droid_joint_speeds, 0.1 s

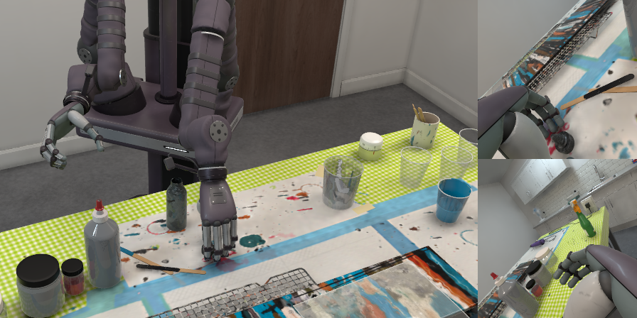R joints -77 34 -48 128 28 -35 67, 599 49 151, 58 74 -34, 79 -62 0, 74, tips 15 -3 139, 21 87 140, 4 86 141, -12 87 136, -27 89 121. L joints -25 29 -41 109 -54 14 67, 652 375 18, 0 0 -100, -88 -48 0, 46, tips 14 -11 140, 21 -72 141, 4 -72 141, -12 -68 136, -27 -69 121. Torso joints 425. Camera 1687 717 977, -80 -22 -55, -30 95 5

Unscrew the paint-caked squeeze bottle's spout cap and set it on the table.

[0.00, 0.00, 0.00, 0.00, 0.00, 0.00, 0.00, 0.35, 0.000, 0.000, 0.000, 0.000, 0.000, 0.000, 0.000, 0.000, 0.000, 0.000, 0.000, 0.000, 0.000, 0.000, 0.000, 0.07, -0.33, 0.27, -0.10, 0.19, 0.36, -0.31, 0.53, 0.000, -0.031, 0.002, 0.000, 0.034, 0.002, 0.005, 0.014, -0.002, 0.000, 0.000, 0.000, 0.000, -0.023, 0.003, 0.000]
